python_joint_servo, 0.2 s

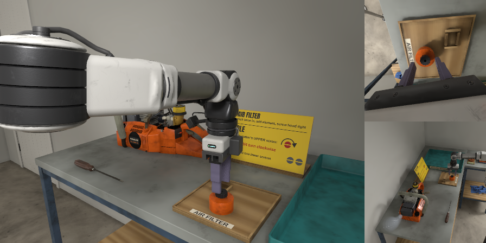R joints 76 89 -97 103 -93 84 -94, 694 -207 80, 0 0 -100, 85 52 0, 50. Torso joints 676. Base. Camera 356 -638 364, 47 85 -24, 87 -49 -4
arm.servo_j([1.329, 1.545, -1.687, 1.802, -1.619, 1.463, -1.644])
arm.gripper.move(0.050)
torso.move(0.676)
base.move(0.000, 0.000, 0.000)

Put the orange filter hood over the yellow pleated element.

arm.servo_j([1.325, 1.518, -1.724, 1.792, -1.655, 1.431, -1.644])
